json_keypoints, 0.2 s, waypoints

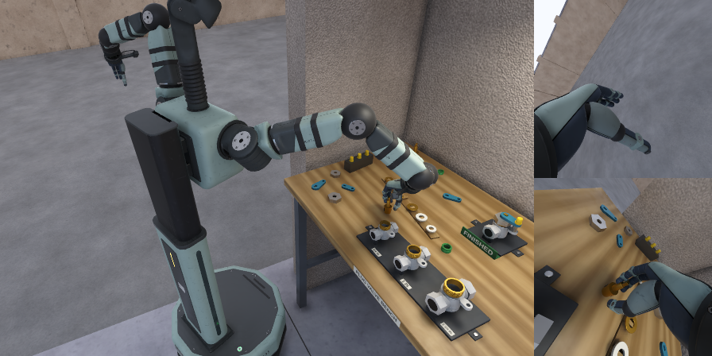R 420 -483 52, 0 -1 -100, 46 89 -1, 27, tips 13 21 105, 21 63 106, 4 58 105, -8 34 55. L 75 629 324, 0 3 -100, -31 -95 -3, 81, tips 13 10 103, 18 -89 104, 3 -89 105, -11 -90 102. Base. Camera -441 -881 810, 52 62 -58, 73 -68 -7
{"right": {"points": [420.5, -482.6, 171.7, 409.6, -504.2, 51.9, 431.1, -462.5, 51.6], "thumb": [12.5, 21.0, 104.5], "index": [20.9, 63.0, 105.6], "middle": [4.3, 58.0, 105.1], "ring": [-8.5, 34.1, 55.3]}, "left": {"points": [74.5, 625.4, 444.0, 59.0, 580.8, 322.8, 90.3, 676.3, 325.3], "thumb": [12.6, 10.3, 103.3], "index": [17.7, -89.0, 104.3], "middle": [3.4, -89.5, 105.3], "ring": [-10.6, -90.1, 102.1]}, "base": [0.0, 0.0, 0.000]}

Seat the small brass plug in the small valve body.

{"right": {"points": [420.6, -482.8, 172.1, 410.6, -502.6, 52.2, 430.3, -464.2, 52.0], "thumb": [12.2, 20.4, 104.3], "index": [16.9, 50.4, 103.6], "middle": [7.3, 62.7, 106.1], "ring": [-8.8, 34.1, 54.5]}, "left": {"points": [74.4, 625.5, 443.8, 59.0, 580.9, 322.6, 90.3, 676.5, 325.2]}}
